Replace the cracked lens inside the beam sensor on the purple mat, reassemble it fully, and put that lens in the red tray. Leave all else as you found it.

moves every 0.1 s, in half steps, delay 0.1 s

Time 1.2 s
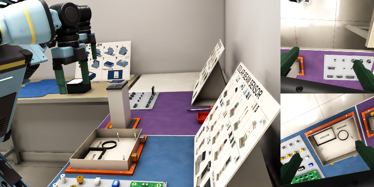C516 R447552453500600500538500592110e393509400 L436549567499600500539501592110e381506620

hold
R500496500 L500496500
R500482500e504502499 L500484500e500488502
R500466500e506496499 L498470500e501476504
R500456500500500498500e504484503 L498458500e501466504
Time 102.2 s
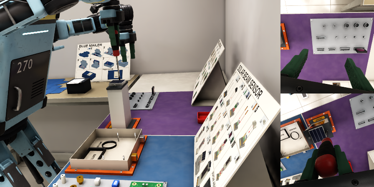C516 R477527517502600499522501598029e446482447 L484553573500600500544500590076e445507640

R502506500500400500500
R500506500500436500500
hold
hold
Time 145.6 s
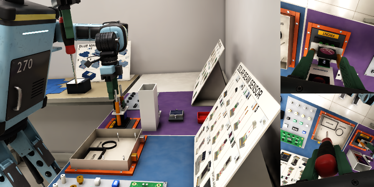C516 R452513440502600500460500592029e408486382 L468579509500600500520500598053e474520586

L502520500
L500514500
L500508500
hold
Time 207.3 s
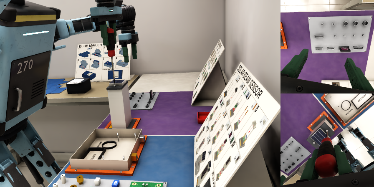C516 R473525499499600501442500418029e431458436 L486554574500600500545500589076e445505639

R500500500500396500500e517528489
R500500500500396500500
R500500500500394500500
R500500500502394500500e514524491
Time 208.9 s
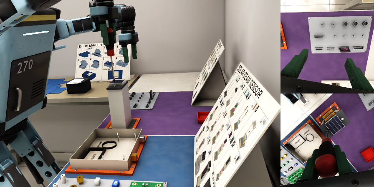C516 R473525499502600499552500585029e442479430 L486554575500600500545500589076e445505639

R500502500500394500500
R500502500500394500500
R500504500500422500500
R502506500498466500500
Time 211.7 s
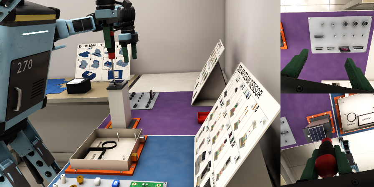C516 R473527499498600501479500402029e434463433 L486554575500600500545500589076e445505639

R502506500500608500500e477466517
R502506500500606500500
R500506502498582500500
R500506502498540500500
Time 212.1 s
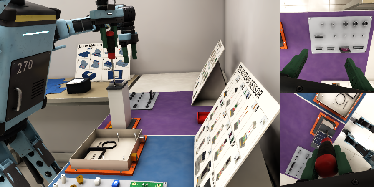C516 R473527499499600502415500448029e430457436 L486554575500600500545500589076e445505639

hold
hold
R500494500
R500486500500492500500
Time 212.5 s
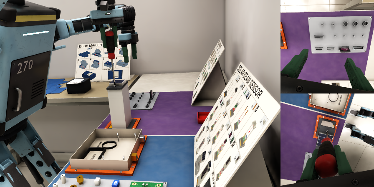C516 R473527499500600502404500473029e429455438 L486554575500600500545500589076e445505639

R500486500500456498500
R500492498500416498500
R500496500500398500500
R500498500500396500500e519528485
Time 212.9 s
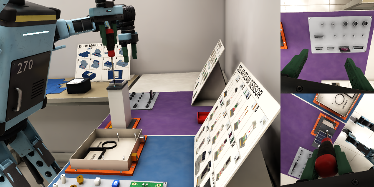C516 R473525499500600501413501451029e430457436 L486554575500600500545500589076e445505639

R500500500500394500500
R500500500500394500500
R500500500500394500500
R500500500500394500500e514524493
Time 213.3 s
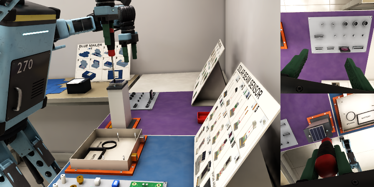C516 R473525499499600500485500401029e435464433 L486554575500600500545500589076e445505639

R500500498500396500500
R500500500500396500500
R500500500500394500500
R500500500500394500500e510520498
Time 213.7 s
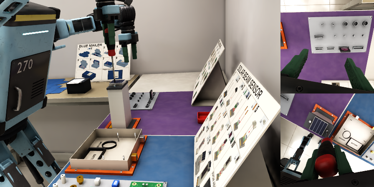C516 R473525499499600499561500420029e438470431 L486554575500600500545500589076e445505639

R500500498500394500500
R500500500500394500500
R500500500500394500500
R500502500500394500500
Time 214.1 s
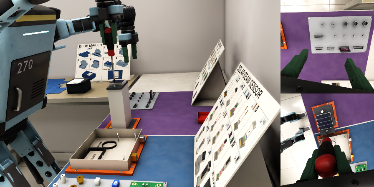C516 R473524499500600498599500489029e440475431 L486554575500600500545500589076e445505639

R500500500500396500500e506516496
R500500500500394500500
R500500500500394500500
R500500500500394500500
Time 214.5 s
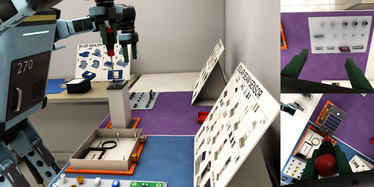C516 R473525499501600498576500564029e442480430 L486554575500600500545500589076e445505639

R500500500500394498500
R500502500500396498500e506516500
R500504500500394500500
R500502502500402500500
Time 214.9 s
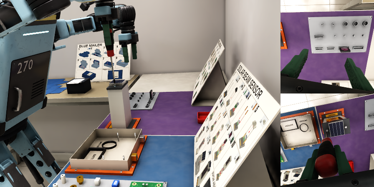C516 R473525499502600500506500600029e444485429 L486554575500600500545500589076e445505639

R500504500500440500500
R500506500500478500500
R500510500
R500512500500508500500
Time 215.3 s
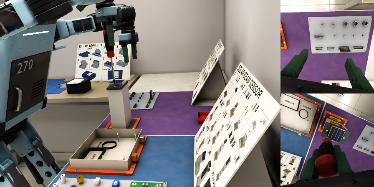C516 R473526499502600501460500592029e445488429 L486554575500600500545500589076e445505639

R500510500500546500500e496488498
R500506500500584500500
R500504500500602500500
R502504500500606502500
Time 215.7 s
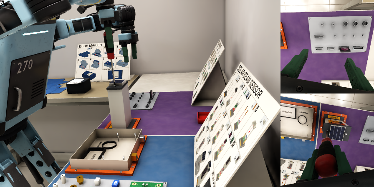C516 R473527499502600500492500600029e444486429 L486554575500600500545500589076e445505639

R502504500500606502500
R500504500500608500500
R498504500500608500500
R500504500500606500500e492476502
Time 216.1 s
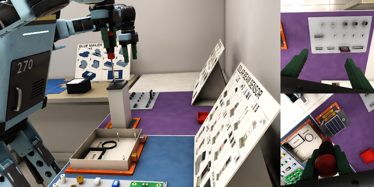C516 R473527499501600499566500575029e443483429 L486554575500600500545500589076e445505639

R500504500500606500500
R500504500500606500500
R500504500500606500500
R500504502500608500500
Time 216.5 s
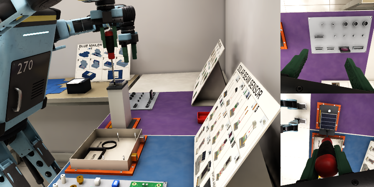C516 R473527499500600498599500514029e441478430 L486554575500600500545500589076e445505639

R500504502500608500500e490476504
R500504502500606500500
R500504502500606500500
R500504502500606500500e488476505
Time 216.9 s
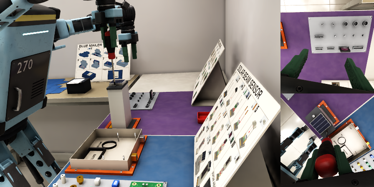C516 R473527499499600499578500437029e439473431 L486553575500600500545500589076e445505639

R500504502500606500500
R500504502500606500500
R502504502500606500500e482470505
R502504500500606500500
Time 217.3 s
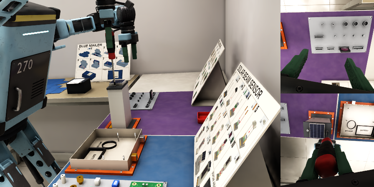C516 R473527499498600500509500400029e437468432 L486554575500600500545500589076e445505639

R502506502500606500500
R502506502500606500500
R502506502500606500500
R500506500500598500500e479468515
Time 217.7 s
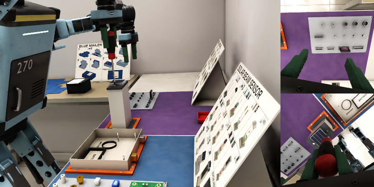C516 R473527499499600502427500432029e433462434 L486554575500600500545500589076e445505639

R500506500500560498500
hold
R502506502498504500500
hold
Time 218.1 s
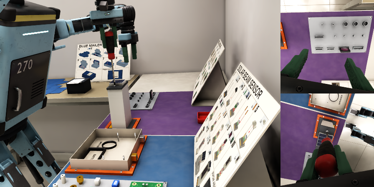C516 R473527499500600502404501473029e430457436 L486554575500600500545500589076e445505639

hold
R500494498
R500486498500492498500
R500484500500454500500
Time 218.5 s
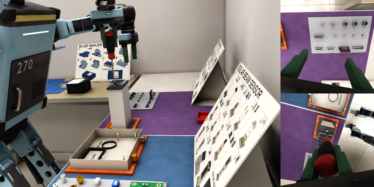C516 R473527499500600502404500474029e430457436 L486554575500600500545500589076e445505639

R500492502500414500500
R500498500500398500500
R500498498500396500500
R500498500502394500500e515526489
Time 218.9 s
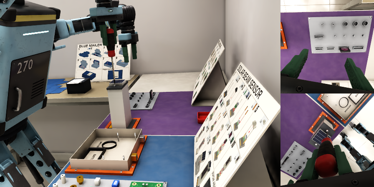C516 R473525499499600501431500428029e433461434 L486554575500600500545500589076e445505639

R500500500502394500500
R500500500500394498500
R500500500500394498500
R500500500500394500500
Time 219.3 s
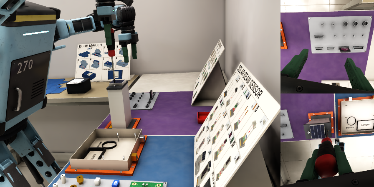C516 R473525499498600500505500400029e436468432 L486554575500600500545500589076e445505639

R500500500500396500500e512522497
R500500500500394500500
R500500500500394500500
R500502500500396500500
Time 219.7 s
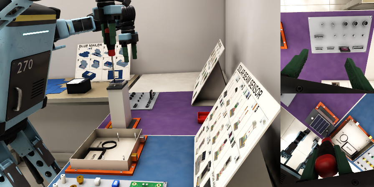C516 R473524499499600499576500435029e439473431 L486554575500600500545500589076e445505639

R500500500500396498500e508518498
R500500498500394498500
R500500500500394500500
R500500500500394500500
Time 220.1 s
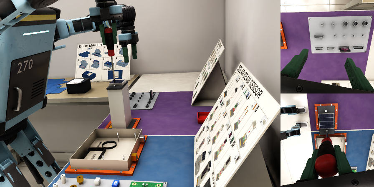C516 R473525499500600498600500499029e441478430 L486554575500600500545500589076e445505639

R502500500500394500500e506516498
R500500500500394500500
R500500500500396500500
R500500500500396500500
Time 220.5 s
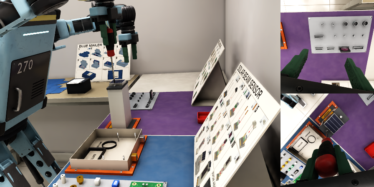C516 R473525499501600499562500579029e443483429 L486554575500600500545500589076e445505639

R500502500498394498500
R500502502500394498500e504514500
R500504502500402500500
R500504500500440500500
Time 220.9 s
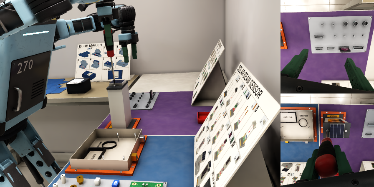C516 R473525499502600500496500600029e445487429 L486554575500600500545500589076e445505639

R500508500500478500500
R500508500
R500512500500508500500
R500510500500546500500
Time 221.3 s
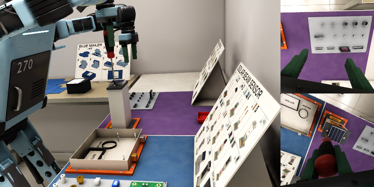C516 R473527499502600501460500591029e445489429 L486554575500600500545500589076e445505639

R500506500500586500500
R500504500500602500500
R502504500500606502500e494480500
R502504500500608502500
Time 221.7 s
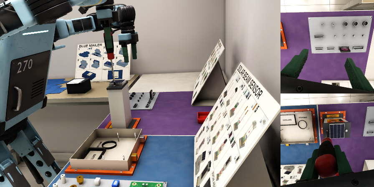C516 R473528499502600500512500599029e445488429 L486554575500600500545500589076e445505639

R500504500500608500500
R498504500500606500500
R500504500500606500500
R500504500500606500500e492478500
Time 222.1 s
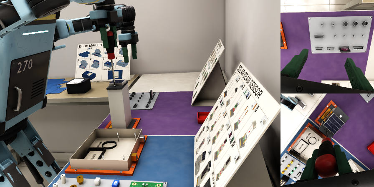C516 R473528499501600498580500560029e443483430 L486554575500600500545500589076e445505639

R500504500500608500500
R500504500500608500500
R500504500500606500500
R500504500500608500500
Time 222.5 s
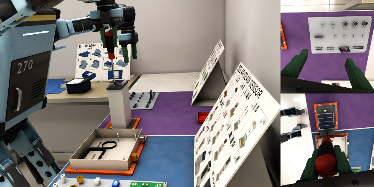C516 R473528499499600498599500484029e442479430 L486554575500600500545500589076e445505639

R500504502500608500500e488472505
R500504502500606500500
R500504502500606500500
R500504502500608500500
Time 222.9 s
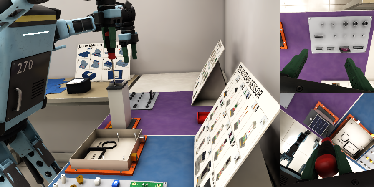C516 R473527499498600499556500417029e440474431 L486554575500600500545500589076e445505639

R502504502500608500500
R502504502500606500500
R502504500500608500500
R500504500500608500500e480466507
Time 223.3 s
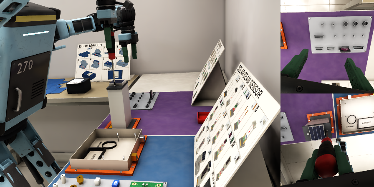C516 R473527499498600501479500402029e437469431 L486554575500600500545500589076e445505639

R500504500500606500500
R500504502498606500500
R502506502498598500500
R502506500500562500500
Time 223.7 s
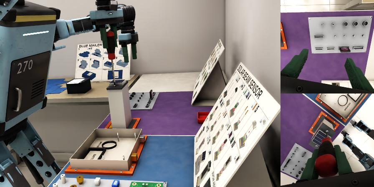C516 R473527499499600502415500448029e433462433 L486554575500600500545500589076e445505639

hold
hold
hold
R500494500
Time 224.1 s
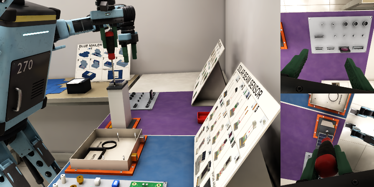C516 R473527499499600503404500473029e432460434 L486554575500600500545500589076e445505639

R500486500498492498500
R500484500500456498500
R500492500500416500500
R500498500500396500500
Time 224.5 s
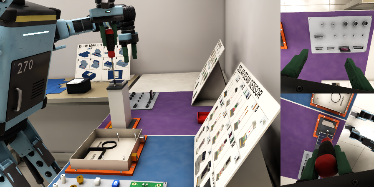C516 R473525499500600502409501459029e432460434 L486554575500600500545500589076e445505639

R500498500500394500500e518528491
R500498500500394500500
R500498500500394500500
R500500500500394500500
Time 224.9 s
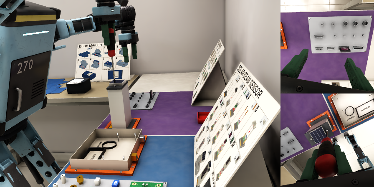C516 R473525499498600501465500406029e436467432 L486554575500600500545500589076e445505639

R500500500500396498500e512524493
R500502498500394498500
R498500500500394500500e510522496
R500500500500396500500
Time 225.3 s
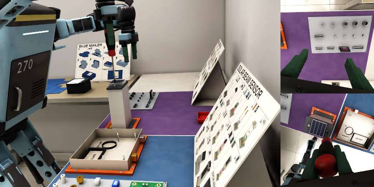C516 R473525499499600499544500410029e439473431 L486554575500600500545500589076e445505639

R500500500500394500500
R500502500500394500500e510520502
R500500500500396500500
R500498500500394500500
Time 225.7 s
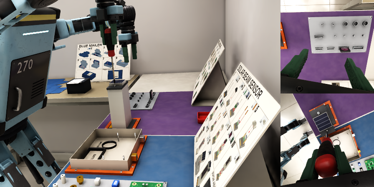C516 R473525499499600498595500470029e441478430 L486554575500600500545500589076e445505639

R500500500500394500500
R500502500500396500500e506518498
R500500500500394498500
R502498500500394498500
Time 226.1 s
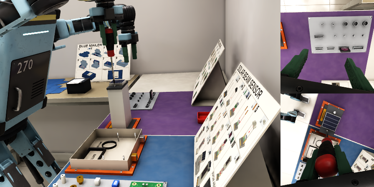C516 R473525499500600498588501548029e443482430 L486554575500600500545500589076e445505639

R500502500500394500500
R500500500500394500500
R500502500498396500500e504512500
R500502502498396500500e496490496
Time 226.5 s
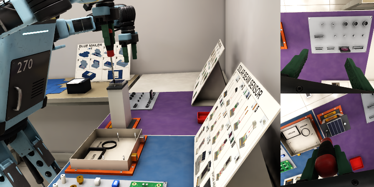C516 R473525499502600499535500594029e444487429 L486554575500600500545500589076e445505639

R500504502500402500500
R500502500500438498500e498500494
R500508500500478500500
R500508500
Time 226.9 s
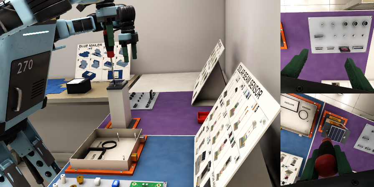C516 R473526499502600500461501592029e444487429 L486554575500600500545500589076e445505639

R500512500500508500500
R500508500500546500500
R500506498500586500500
R500504498500602500500
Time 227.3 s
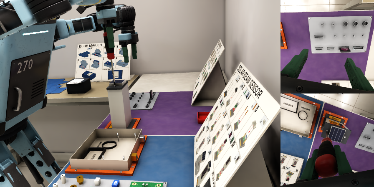C516 R473527499502600500466500594029e444487429 L486554575500600500545500589076e445505639

R502504498500606502500e494482500
R502506500500606502500
R500506500500606500500
R498504500500608500500e492478500
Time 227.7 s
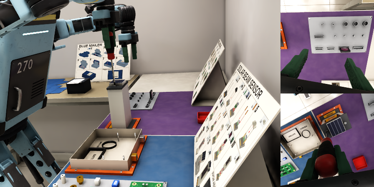C516 R473528499502600499541500591029e443483429 L486554575500600500545500589076e445505639

R500504500500606500500
R500504500500606502500
R500504500500608500500
R498504502500608500500e490474506
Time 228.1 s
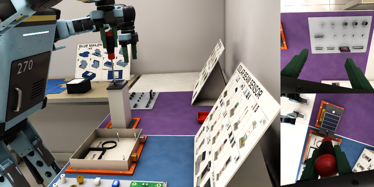C516 R473528499500600498597500524029e442479430 L486554575500600500545500589076e445505639

R500504502500606500500
R500504502500604500500e494488500
R500504502500602500500
R500504502500602500500
